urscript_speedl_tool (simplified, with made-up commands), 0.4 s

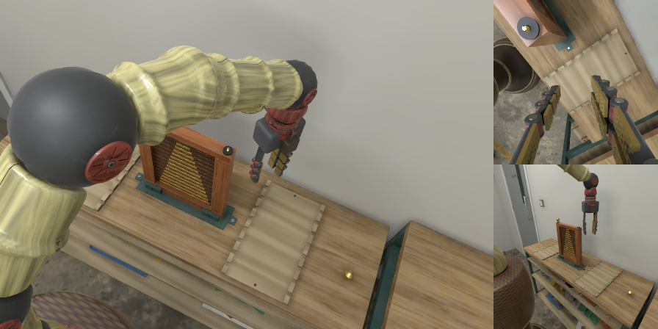R 136 769 498, -1 100 0, 83 1 55, 46. Base. Camera 1103, 10 83 55, 99 -12 0

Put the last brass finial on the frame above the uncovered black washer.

speedl(in_tool([-0.155, 0.093, 0.152, -0.01, 0.00, -0.31]), a=5)
rq_move(166)
set_base([0.000, 0.000, 0.000])
